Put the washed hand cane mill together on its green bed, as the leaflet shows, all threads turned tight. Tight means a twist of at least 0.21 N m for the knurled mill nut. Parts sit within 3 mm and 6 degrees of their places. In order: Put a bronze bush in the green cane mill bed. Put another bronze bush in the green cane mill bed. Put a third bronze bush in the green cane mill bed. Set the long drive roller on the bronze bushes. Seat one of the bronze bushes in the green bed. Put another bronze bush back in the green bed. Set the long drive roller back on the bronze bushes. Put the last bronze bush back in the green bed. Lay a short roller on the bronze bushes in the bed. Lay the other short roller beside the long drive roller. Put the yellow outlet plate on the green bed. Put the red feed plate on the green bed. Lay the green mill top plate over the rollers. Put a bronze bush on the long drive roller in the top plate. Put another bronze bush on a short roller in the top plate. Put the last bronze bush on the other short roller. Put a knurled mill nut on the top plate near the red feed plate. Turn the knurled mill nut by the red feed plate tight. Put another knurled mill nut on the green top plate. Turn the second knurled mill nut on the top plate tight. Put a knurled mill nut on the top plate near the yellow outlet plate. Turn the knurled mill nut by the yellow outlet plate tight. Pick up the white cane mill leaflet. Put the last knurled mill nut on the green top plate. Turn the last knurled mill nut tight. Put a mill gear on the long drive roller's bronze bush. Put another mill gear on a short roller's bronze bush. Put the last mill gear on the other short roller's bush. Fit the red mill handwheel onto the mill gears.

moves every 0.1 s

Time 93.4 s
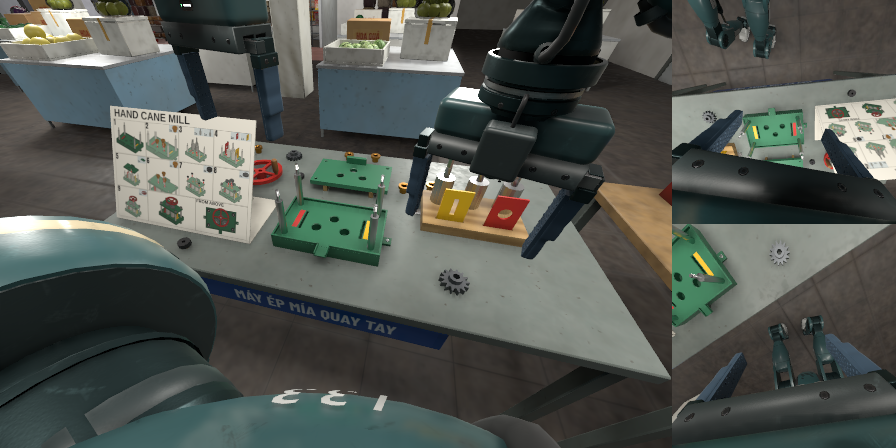C542 R536548300500600501584501445110e594507255 L470531329501600500416501555110e404491295 E533542

hold
hold
L498500500500499500500
L495501501500498499500
L492502502500497499500
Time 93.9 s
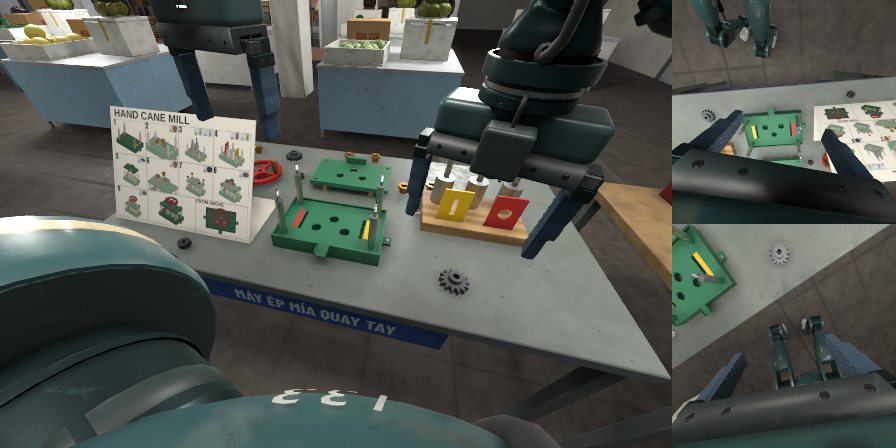C542 R535548300500600501584501445110e594507255 L469531329502600500415501553110e403492295 E533542

L489503502500496498500e491507495
L487504502500495498500e489508493
L485505501499494497500e487512493
L483508501499493497500e485516494
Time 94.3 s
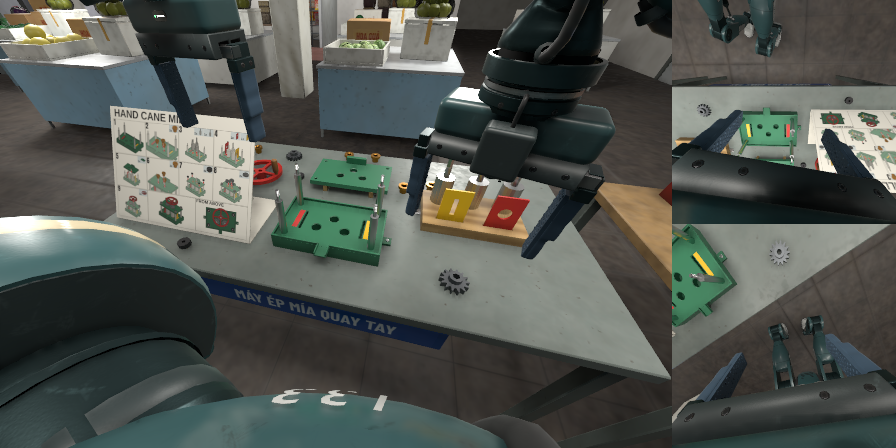C542 R536548300500600501584501445110e594507255 L462533330506600500411505546110e398496293 E533542

L483510502499493497500e484518494
L484511501498494496500e485520495
L484513500497494496500e485523496
L486516500497494496500
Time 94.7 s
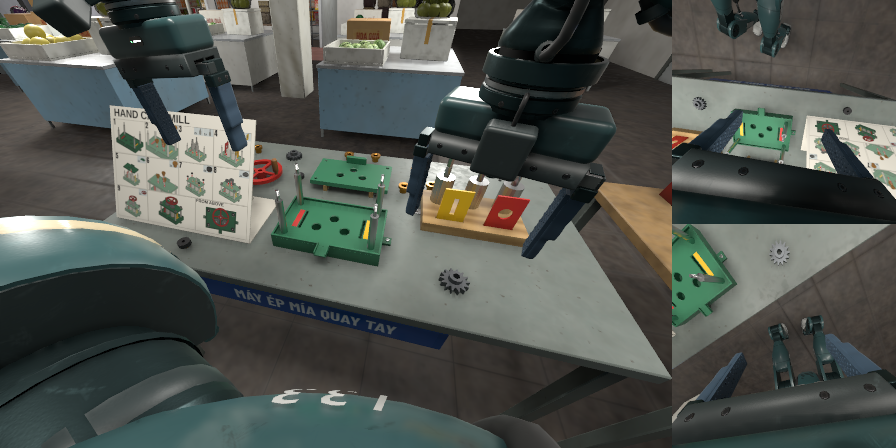C542 R536548300500600501584501445110e594507255 L455538330512599498408512537110e391505290 E533542

L489518499497495496500
L493519498496496496500e488529502
L497520498496497496500e491530506
L500520498496498496500e494531509
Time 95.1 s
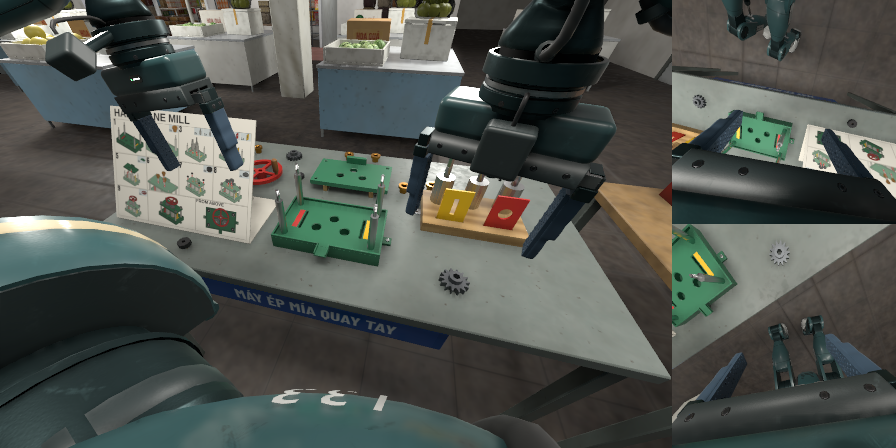C542 R536548300500600501584501445110e594507255 L453547330519598493407520530110e386518291 E533542

L504520497497500497500e497530511
L508520497497502498500e500528514
L512518497497503499500e503525517
L515516497498504499500e506523519
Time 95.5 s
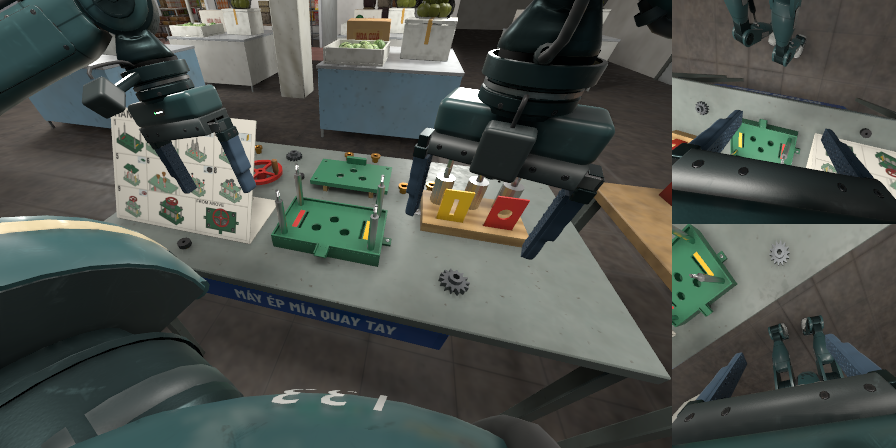C542 R536548300500600501584501445110e594507255 L457555328522597488409525532110e386530297 E533542

L516514496499504500500e508520520
L517512496500505501500e510515520
L518510496501506502500e511510521
L517508496502506503500
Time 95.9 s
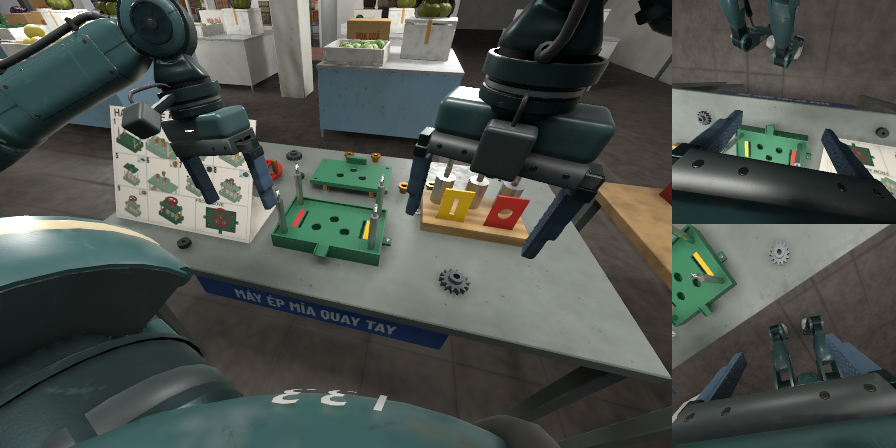C542 R536548300500600501584501445110e594507255 L464560326519597487411523539110e390536305 E533542

L515506497503506504500
Re500500500 L514505497503506505500e514500519
L513504497503506505500e514496516
L512502498505505505500e513494514
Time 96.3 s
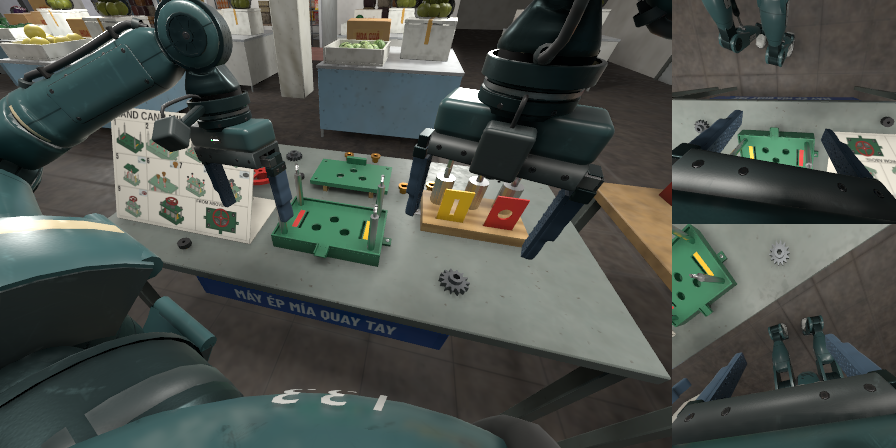C542 R536548300500600501584501445110e594507255 L469562325512599489413516547110e396537313 E533542

L510501498505504505500e512493512
L507501499504504505500e510491509
L506500499504503504500
L504499499504502503500
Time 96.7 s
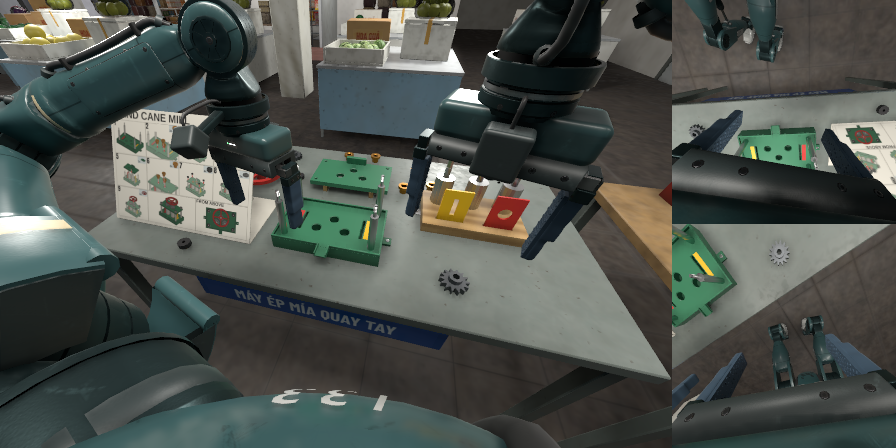C542 R536548300500600501584501445110e594507255 L473563325504600496415506552110e401534318 E533542

L503500500503502503500
L502500500502502503500e505495504
L502500500502501502500
hold
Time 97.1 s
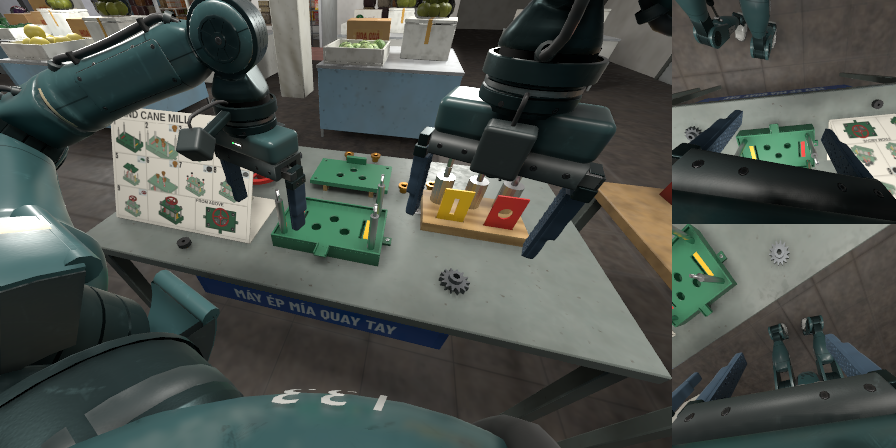C542 R536548300500600501584501445110e594507255 L474562325500600500416500554110e403532320 E533542

hold
hold
R500500500 L500499500
R500495500e500494500 L500495500e500493500
R500487500e500487500 L500488500e500486500
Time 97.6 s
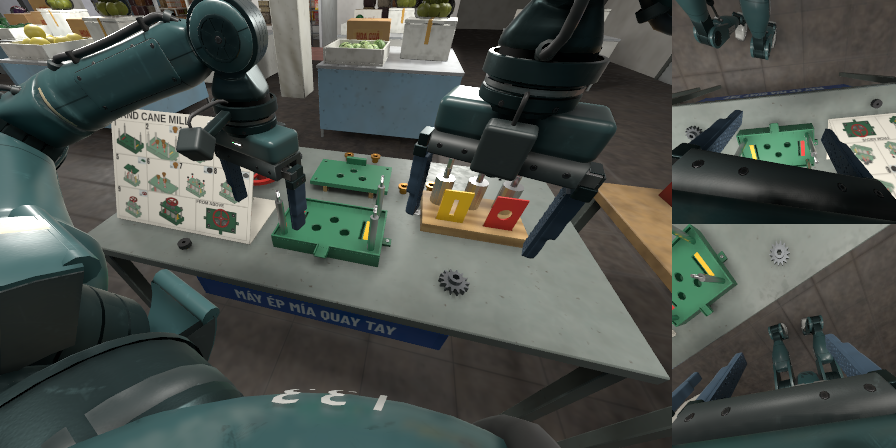C542 R535548300500600501584501445110e594508255 L474562325500600500416500554110e403533320 E533542

R500480500e500480500 L500480500e500480500
R500476500e499477500 L500475500e501477501
R500473500e499475499 L500473500e501476501
R500477500e500478500 L500477500e501478500
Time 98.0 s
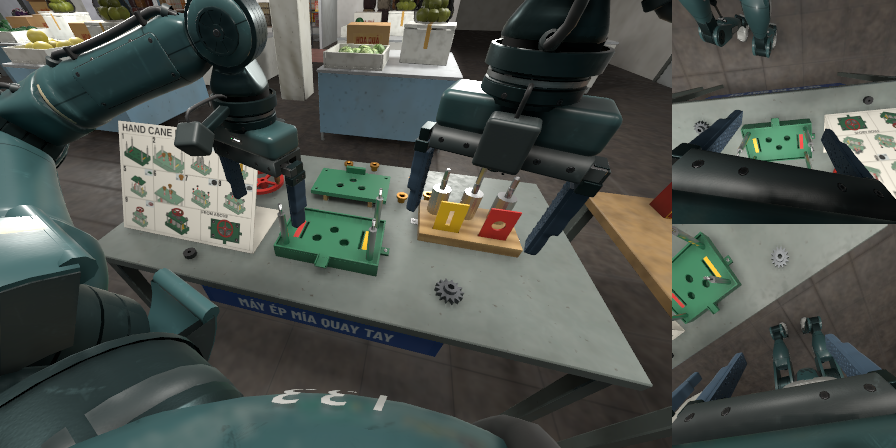C542 R536546300500600501584501445110e594507255 L474561325500600500416500554110e404533320 E533542

R500478500e500479500 L500478500e500478500
R500480500e500480500 L500480500e500479500
R500481500e500481500 L500481500e500481500
R500483500e501481500 L500483500e500481500
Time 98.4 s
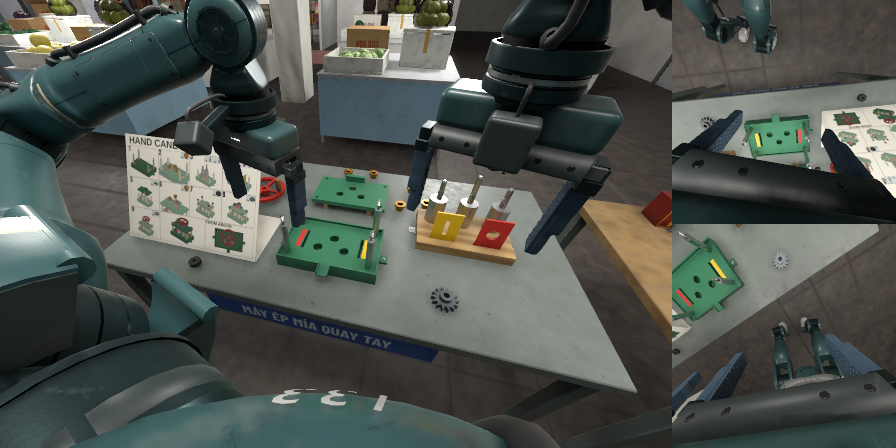C542 R535546300500600501584501445110e594506255 L474561325500600500416500554110e404531320 E533542

R500486500e502482501 L500487500e498481499
L500494500
hold
hold
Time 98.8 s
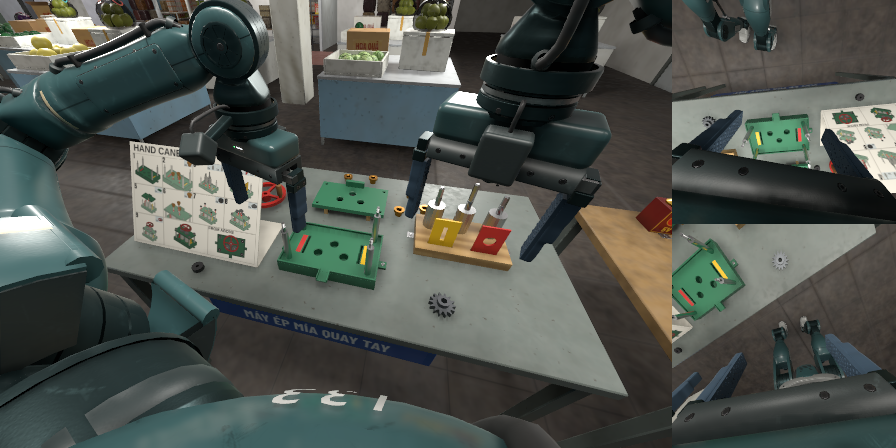C542 R536549300500600501584501445110e594507256 L474563325500600500416500554110e403532320 E533542

hold
hold
hold
B500501505
B500504514
